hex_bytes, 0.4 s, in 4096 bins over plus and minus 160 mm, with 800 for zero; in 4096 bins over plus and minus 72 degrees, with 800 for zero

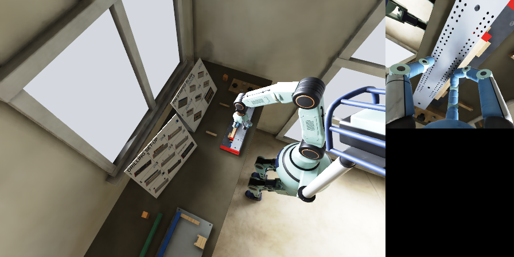R 281 1155 637, 14 99 -6, -90 15 41, 33, tips 0 -42 146, 6 15 139, -6 15 139. Base. Camera 1238, -3 88 47, 100 3 0

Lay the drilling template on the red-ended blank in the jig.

6AF92C80A8067E0805DE0800800800800800800800800800800800800
